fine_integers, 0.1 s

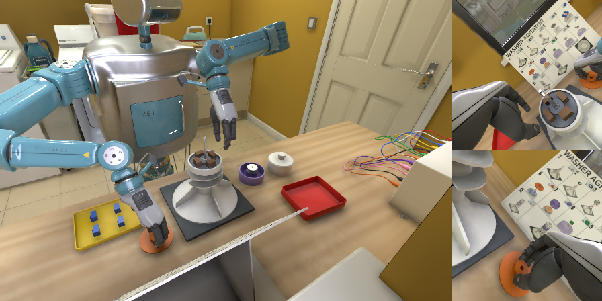R 551 -188 823, 0 0 -100, 99 12 0, 25, tips 15 23 124, 24 63 126, 7 62 125. L 505 42 1003, 0 0 -100, -99 12 0, 18, tips 15 -24 124, 15 -70 125, 6 -44 74. Base. Camera 932 -271 1328, -66 51 -56, 58 81 4
55055,-18826,82310,20822,23442,-18,2476,1497,2313,12446,2406,6347,12582,657,6231,12544,50455,4243,100334,20776,-23519,-9,1793,1518,-2363,12447,1542,-6950,12538,603,-4363,7449,0,0,0

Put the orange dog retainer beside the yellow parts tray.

55055,-18748,81967,20814,23436,11,1098,1437,2412,12448,2404,6348,12582,658,6234,12545,50441,2301,100244,21187,-23159,-26,1752,1532,-2420,12414,1487,-6935,12546,597,-4362,7478,8,-2,0
